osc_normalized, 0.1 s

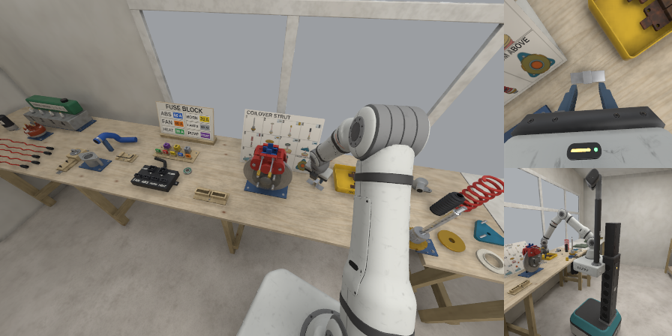R 636 200 77, 34 -7 -94, -22 -98 0, 41. Base. Head 31 48. Camera -8 190 765, 58 34 -74, 51 -86 0

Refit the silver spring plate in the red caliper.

[0.021, -0.003, -0.038, 0.002, 0.010, 0.001, 0.26, 0.000, 0.000, 0.000, 0.000, 0.000]
